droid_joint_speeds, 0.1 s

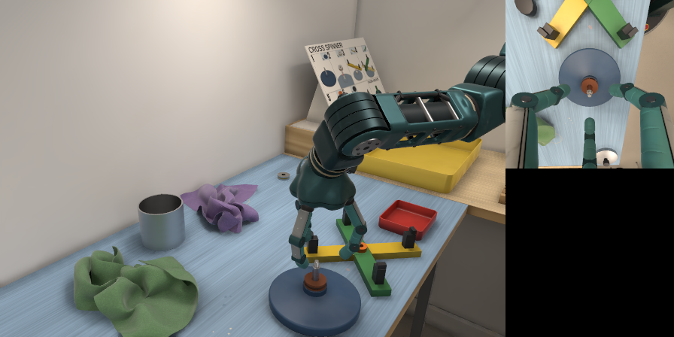R joints -59 39 54 -40 -94 -89, 397 391 114, 0 0 -100, -82 57 0, 68, tips 0 -42 152, 37 21 152, -37 21 152. Torso joints 829. Camera 166 890 487, 54 -74 -39, -81 -59 0

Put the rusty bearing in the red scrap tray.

[0.00, 0.01, -0.23, 0.01, 0.17, 0.14, 0.55, 0.000, 0.016, 0.000, 0.000, 0.000, 0.000, 0.010, -0.006, 0.000, -0.001]
